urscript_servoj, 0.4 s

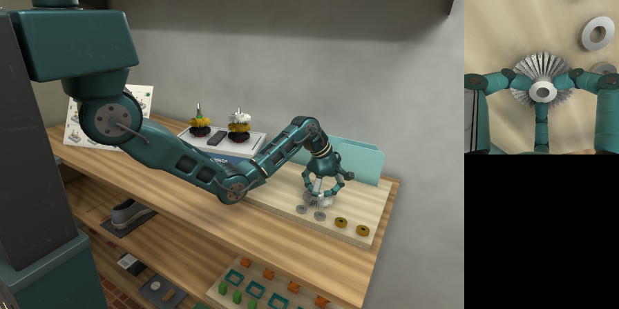R joints 28 41 82 -17 -86 -158, 553 -286 838, -1 0 -100, -59 81 0, 33, tips 0 -23 136, 22 13 137, -22 13 137. Torso joints 557. Base. Camera -215 -488 1366, 73 51 -45, 57 -82 0
servoj([0.4862, 0.7152, 1.4280, -0.2922, -1.5048, -2.7635])
rq_move(198)
set_thumb([0.000, -0.023, 0.136])
set_index([0.022, 0.013, 0.137])
set_middle([-0.022, 0.013, 0.137])
set_torso([0.557])
set_base([0.000, 0.000, 0.0000])

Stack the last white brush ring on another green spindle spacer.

rq_move(228)
set_thumb([0.000, -0.014, 0.130])
set_index([0.007, 0.004, 0.126])
set_middle([-0.008, 0.004, 0.126])
set_base([0.000, 0.000, 0.0001])
